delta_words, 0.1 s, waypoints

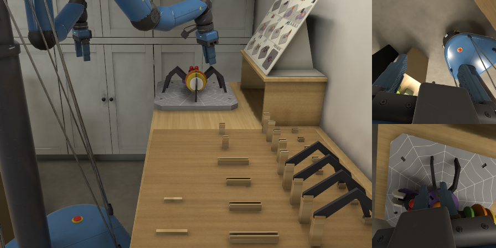R 103 324 1469, 19 98 9, 44 0 -90, 22. L -469 344 1636, 0 100 1, 55 1 -84, 94. Base. Camera 470, 0 38 92, 100 -1 0

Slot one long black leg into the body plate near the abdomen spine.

R up 34 tipaway 0 L down 1 tipaway 0
